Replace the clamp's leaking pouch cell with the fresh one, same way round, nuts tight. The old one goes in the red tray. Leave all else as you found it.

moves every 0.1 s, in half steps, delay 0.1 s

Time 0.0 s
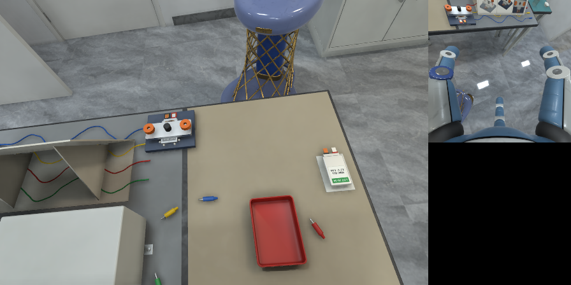C560 R445581458457564437421507561142t500418647i571541647m429541647e546506501

hold
B502500502
B508499509
B517498518
B525497527
B532497535
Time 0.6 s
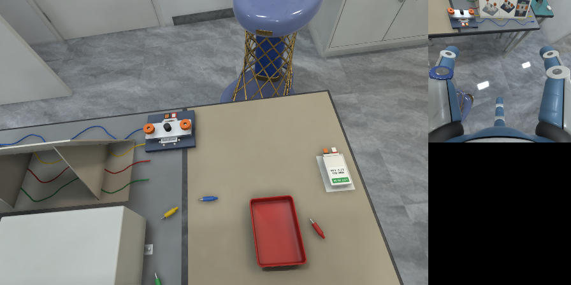C560 R444581448460564435418507557142t500418647i571541647m429541647e543506496

B539496541
B544496547
B548496551
B550496553
B550495553
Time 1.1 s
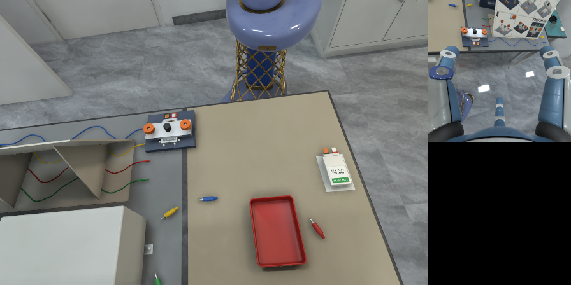C560 R446581407473564428409507541142t500418647i571541647m429541647e534506475

B548495552
B546496549
B542496544
B536497538
B529497531
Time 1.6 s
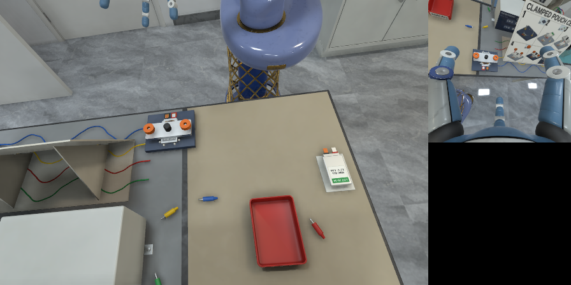C560 R452581375484564425404507527142t500418647i571541647m429541647e529506454

B521498523
B512498513
hold
hold
hold
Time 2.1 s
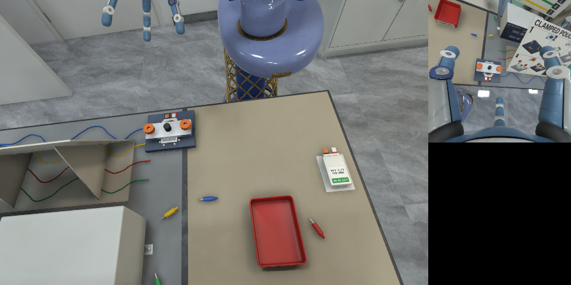C560 R455581367487564424403507523142t500418647i571541647m429541647e528506448

hold
hold
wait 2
R500502498502502498500
R500508498504506494500
R498516496509512489500
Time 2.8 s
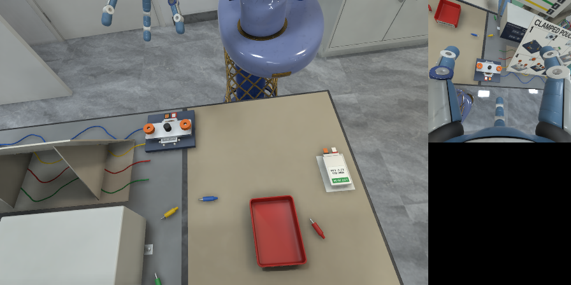C560 R455581367487565425403508524142t500418647i571541647m429541647e528505447

R497524492511518485500
R497528490513524483500e493496481
R495532488515530481500e491496481
R493534487515536481500
R491534483515540483500
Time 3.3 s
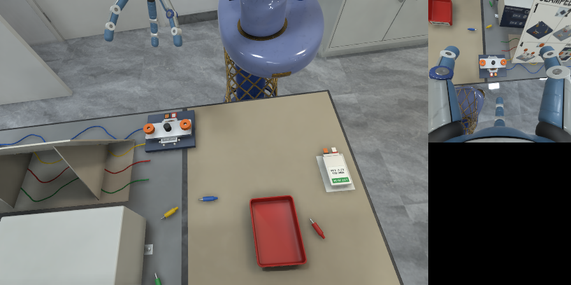C560 R453589364482576438414519548142t500418647i571541647m429541647e526504441

R491534479511544483500
R492532473507548484500
R492530467505548486500
R493526461499546490500
R497524456493546491500
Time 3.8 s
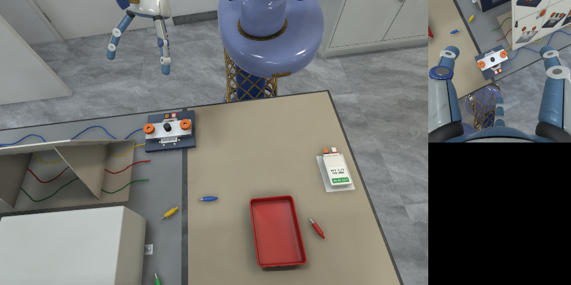C560 R451597358472583452440524576142t500418647i571541647m429541647e523503430

R501520452489544491500
R506518448485540491500
R510516449483534491500
R514514449481530491500
R518512451481526489500
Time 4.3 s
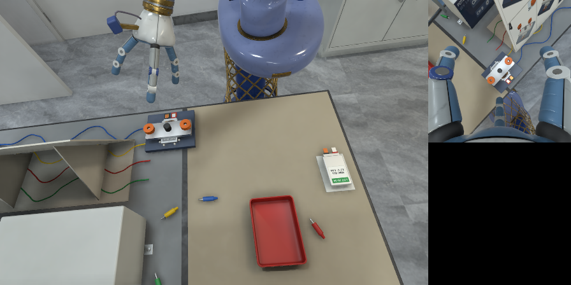C560 R452603344462580454475539588142t500418647i571541647m429541647e519504422

R519510455481520489500
R517508461483516491500
R516504471486512493500
R511502481492506495500
R507502490496502498500
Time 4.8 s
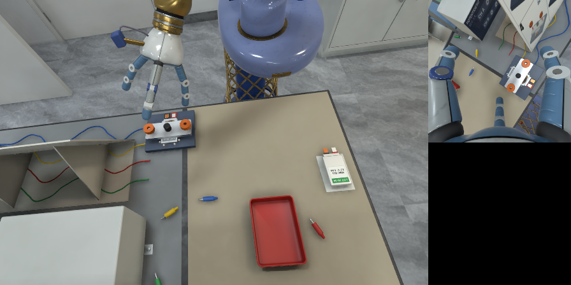C560 R456604335462577449490552585142t500418647i571541647m429541647e517504417

hold
hold
hold
hold
R506514504503512486500t500502500i498499500m502499500
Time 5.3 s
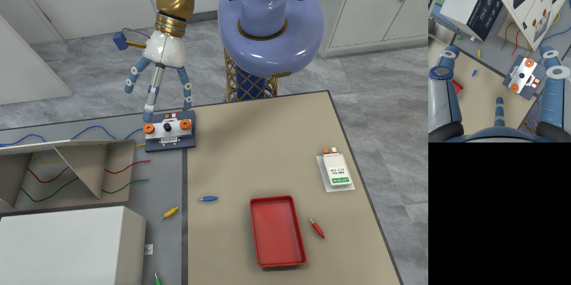C560 R456605335462577449492553585142t500418647i571541647m429541647e517504417

R511530511508524473500t500508500i493496500m507496500
R513542517513532465500t500512500i490494500m510494500
R515548521517538461500t500511500i491495500m509495500
R515550521519542459500t500508500i491495500m509495500e473512458
R515552519521542461500t500506500i491495500m509495500
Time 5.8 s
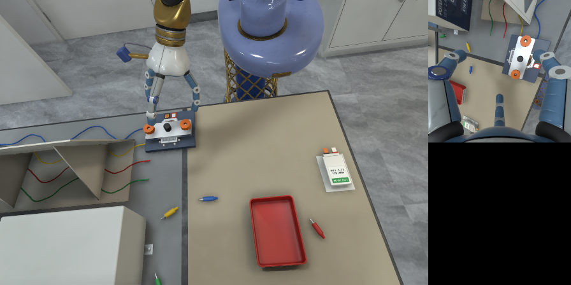C560 R460616340475591467531539587120t500432647i559534647m441534647e514506409

R513552519521542465500t500505500i491495500m509495500
R513552517522542468500t500505500i491495500m509495500e489526431
R511552513524540472500t500507500i491495500m509495500e502532416
R508550507524534478500t500508500i491494500m509494500e510538411
R502542502519528483500t500508500i491494500m510494500e510540418
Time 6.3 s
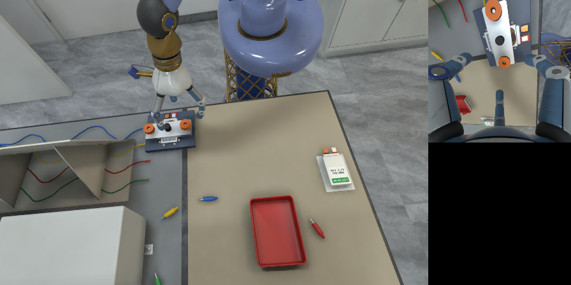C560 R464630344494600493568509573092t500442647i545526647m455526647e511513391

R500534500515522487500t500508500i490494500m510494500e509538432
R500520500509512493500t500508500i490494500m510494500e505524458
R500508500t500508500i489494500m511494500
Rt500510500i490495500m510495500
Rt500512500i495497500m505497500
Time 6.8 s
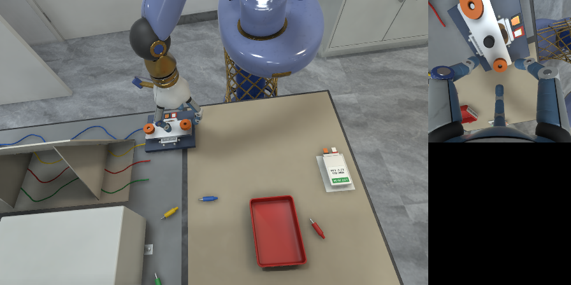C560 R464634344500600500575500566058t500457647i529517647m471517647e512518381

Rt500512500i496498500m503498500
Rt500504499i493496498m507496498
R500500500t500501500i499499500m501499500
R500512500t500502499i499499499m501499499
R500526500500502500500t500513497i488493495m512493495e506516478
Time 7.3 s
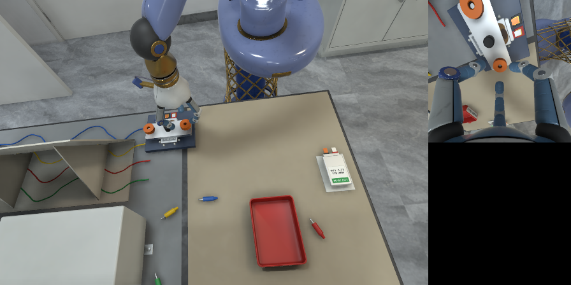C560 R464636344500600500575500566045t500465646i525514646m475514646e512519381

R502536500500504500500t500503500i501501500m499501500e510522469
R502536500500506500500t500500501e510524467
R500524500t500497502
R500510500i504502501m496502501
hold
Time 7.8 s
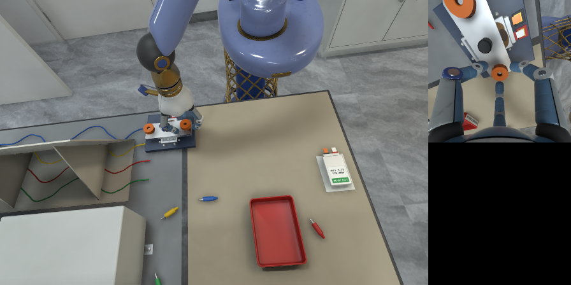C560 R464642344501600500577500564045t500469647i526515646m474515646e514523375

hold
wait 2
Rt500505499i497498500m503498500
R500500500500498500500t500511499i492496500m508496500e509504493
Rt500512500i490494500m510494500e513506491
R500500500500496502500t500502499i497498499m503498499
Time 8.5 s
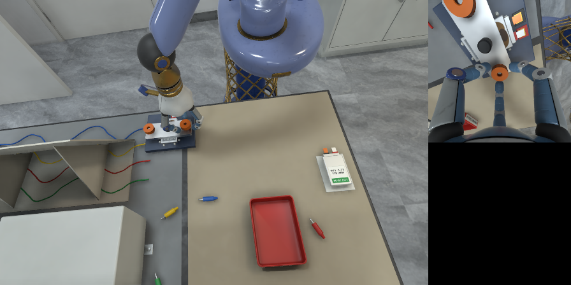C560 R464642344500600500576500564031t500478647i521512647m479512647e515524374

R500500502500490500500t500507497i490494495m510494495
R500500502500478500500t500515492i481489489m518490489
R500498500500440500500t500515493i483490490m517491491
R500498500500402500500t500513494i486491492m515493492
R500498500500380500500t500513494i485489492m516493492
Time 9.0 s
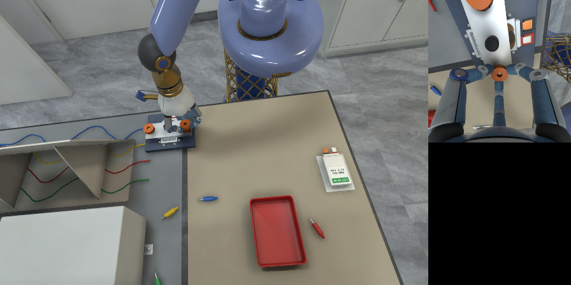C560 R464643345500600500544500590025t500479645i517512645m482509645e512523376

R500498500500376500500t500515493i483487490m519491490
R500498500500376500500t500517492i481486488m521490488
R500498500500378500500t500518491i479485487m522489487
R502498500500378500500
R502498500500376500500
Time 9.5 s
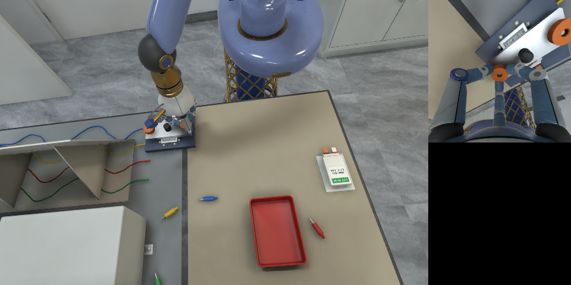C560 R464643344500600500430500572025t500480645i518511645m482510645e505520382

R500498500500376500500
R500498500500376498500
R500500500500378498500
R502500500500378500500i480484486
R502498500500378500500
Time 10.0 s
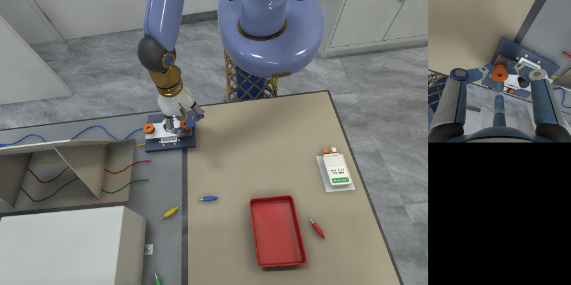C560 R464642345500600500405499469025t500480645i517511645m482510645e498519387

R502500500500376500500
R502500500500376498500
R502500500500376498500e466502524
R502500500500378500500
R502500500500378500500
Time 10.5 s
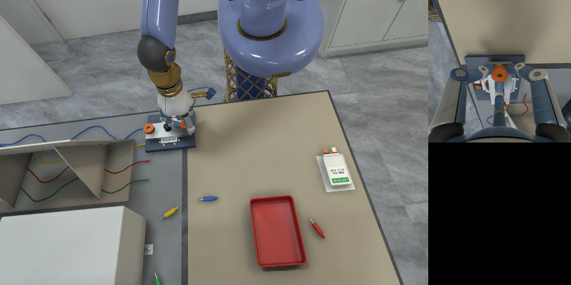C560 R464642345500600500486499401025t500480645i517511645m482510645e491519392

R502500500500376500500
R502500500500376500500i481484487m523489487
R504500500500378500500
R504500500500378498500
R502500500500376498500e462514525
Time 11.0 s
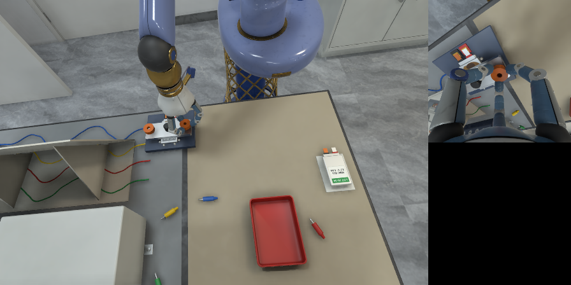C560 R464642344500600500583500444025t500479645i518510645m482509645e483521398

R502500500500376500500
R504500500500378500500
R504500500500378500500
R502502500500376498500m521490488
R502502502500376498500e456524527
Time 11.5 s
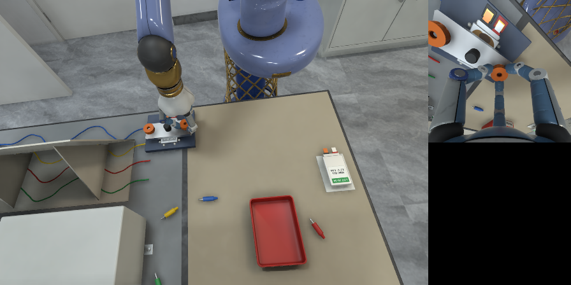C560 R464642344500600500587500550025t500479645i519509645m483509644e475525404

R502502500500376500500e452530531
R502502500500386500500
R502502500500426498500
hold
Rm519488489
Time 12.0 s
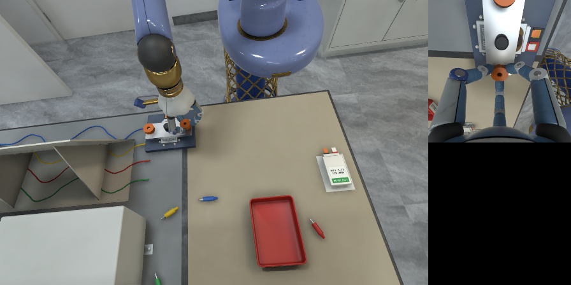C560 R464642344500600500537500593025t500479645i519509645m483510644e466530409

hold
Rt500515493i484489491m515491492
R502502500500502500500t500505498i494496498m505497498
Rt500499500i501500500m500501500
R502502500500504500500t500499500i501500500m499501500
R502502500500508500500t500498500i501500500m499501500
R500502500500520500500t500498500i501501500m498501500
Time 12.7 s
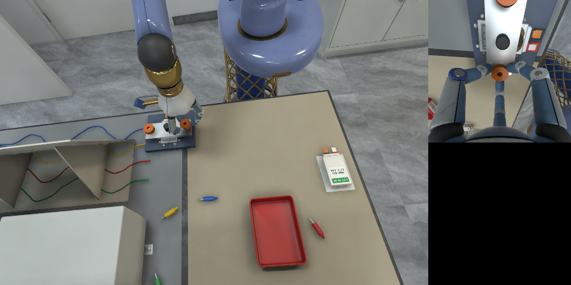C560 R464642344500600500539500592029t500477646i522510646m482511645e467530409

R500500500500538500500t500498500m498501500
R500500500500572500500
R500500500500602500500
R500498500500618500500m498501500
R500498500502622500500t500498501i501501501m497501501
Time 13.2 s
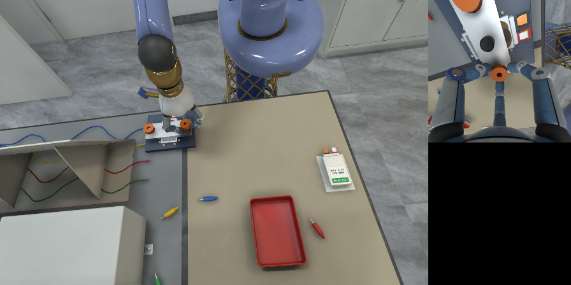C560 R464643344500600500584500554033t500475646i522511646m480512645e473526405

R500500500502622500500i502502501m497501501
R500500500500622500500m497501501
R500498500500622500500t500498500m498501501
R500498500500622500500i501501500e527490482
R500498500500620500500
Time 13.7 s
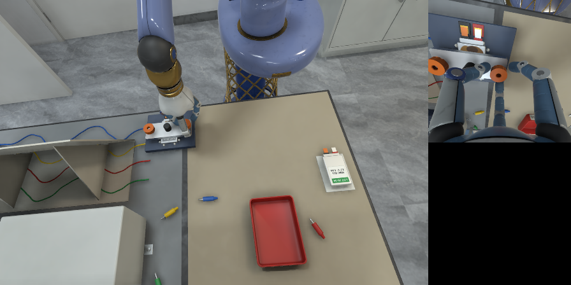C560 R464642344500600500580500440039t500472646i524513646m476514646e482522399

R500500500500620500500m499501500
R500498500502622500500
R500500500502622500500
R500500500500622500500
R498498500500620500500
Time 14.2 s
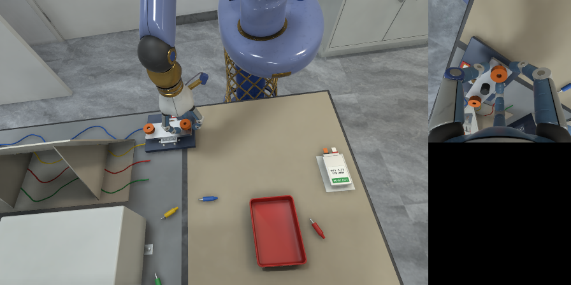C560 R464642344500600500483500401040t500472646i524514646m476514646e489520393

R500498500500620500500
R500500500500622500500
R500500500500622500500e523498482
R500498500500622500500
R500500500502620500500
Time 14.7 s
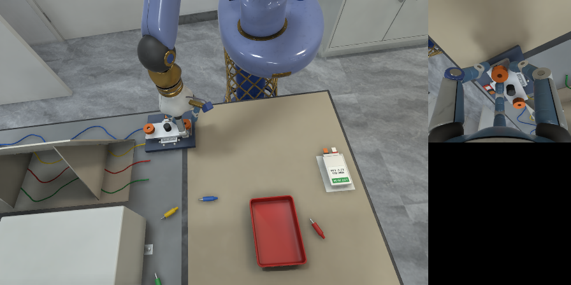C560 R464642344500600499404500471040t500472646i524514646m476514646e496519388

R500500500502620502500
R500500500500622502500
R500498502500622502500
R500498502500622500500e523504484
R500500500500620500500
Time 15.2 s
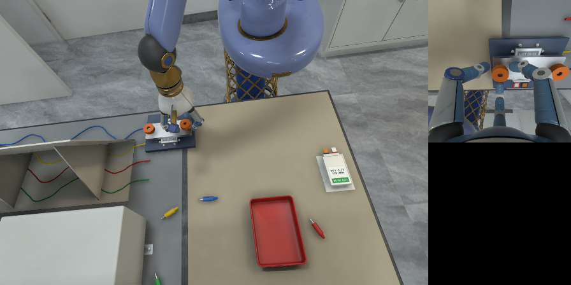C560 R464642345500600500423500564040t500472646i524514646m476514646e504520383

R498500500500622500500
R500498498500622502500
R500498500500620502500
R500500500500620500500
R500500500500622500500
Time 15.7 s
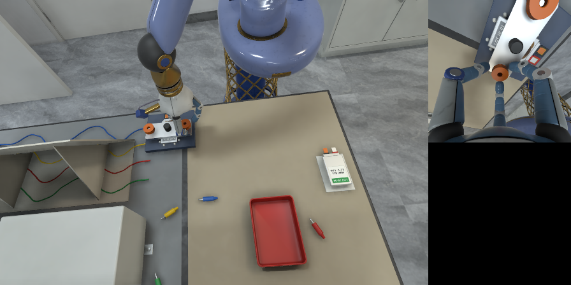C560 R464642344500600500522500598040t500472646i524514646m476514646e511522377

R500500500500614500500
R500498500500572502500
R500500500500528500500
hold
hold
